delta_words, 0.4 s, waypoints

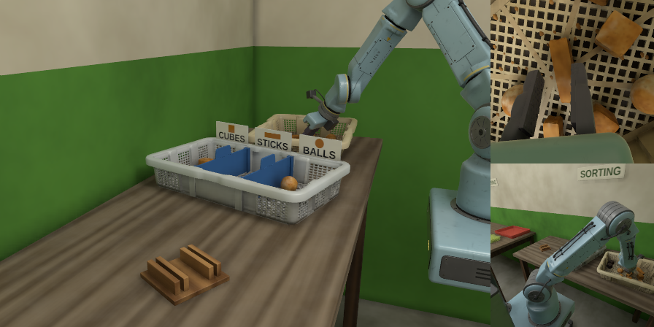R 209 323 1348, -46 79 41, 67 0 74, 29. Base. Camera 374, 0 30 95, 100 0 0

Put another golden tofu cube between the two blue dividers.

R right 1 down 27 close 3 B500500500
